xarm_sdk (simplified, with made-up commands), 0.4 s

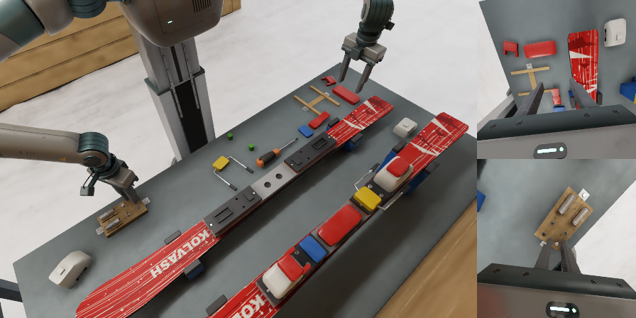R 282 -412 36, 0 0 -100, -87 -49 0, 23. L 448 433 146, 0 0 -100, 100 0 0, 68. Base. Camera 833 -361 801, -48 33 -81, 62 78 -4
right.set_servo_cartesian([281.5, -411.7, 36.5, 180.0, 0.1, -60.4])
right.set_gripper_position(150)
left.set_servo_cartesian([448.0, 433.0, 146.0, -179.8, 0.1, 89.8])
left.set_gripper_position(450)
base.move(0.0, 0.0, 0.0)

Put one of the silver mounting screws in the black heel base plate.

right.set_servo_cartesian([281.4, -411.9, 38.9, 179.9, 0.2, -60.4])
right.set_gripper_position(0)
left.set_servo_cartesian([448.1, 432.9, 146.0, -179.9, 0.1, 89.8])
